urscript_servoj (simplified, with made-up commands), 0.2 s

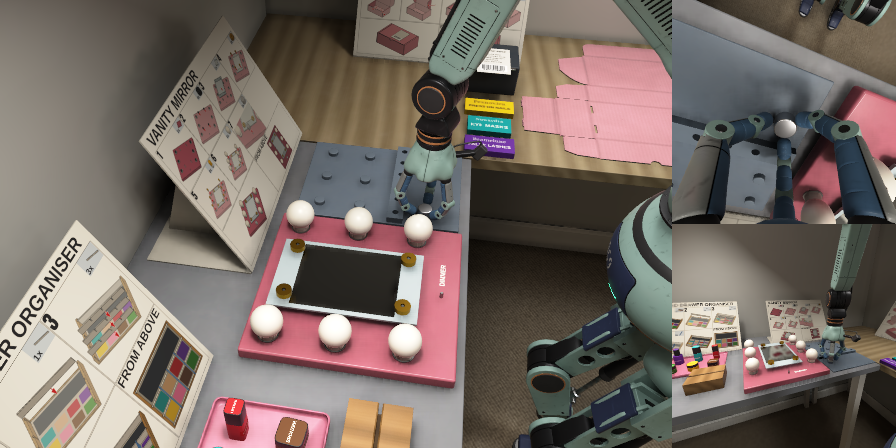R joints 15 35 118 6 19 -100, 391 -109 27, 0 0 -100, 18 98 0, 31, tips 0 -23 147, 20 12 147, -20 12 146. Torso joints 277. Base. Camera 407 822 841, 12 -72 -68, -99 -17 1
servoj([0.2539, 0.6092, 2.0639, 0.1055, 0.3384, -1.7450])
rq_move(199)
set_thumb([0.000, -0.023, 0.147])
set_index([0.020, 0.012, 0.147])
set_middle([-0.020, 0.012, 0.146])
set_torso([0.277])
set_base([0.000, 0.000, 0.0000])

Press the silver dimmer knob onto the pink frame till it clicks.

servoj([0.2536, 0.6142, 2.0636, 0.1067, 0.3325, -1.7463])
rq_move(218)
set_thumb([0.000, -0.017, 0.147])
set_index([0.014, 0.008, 0.147])
set_middle([-0.016, 0.009, 0.147])
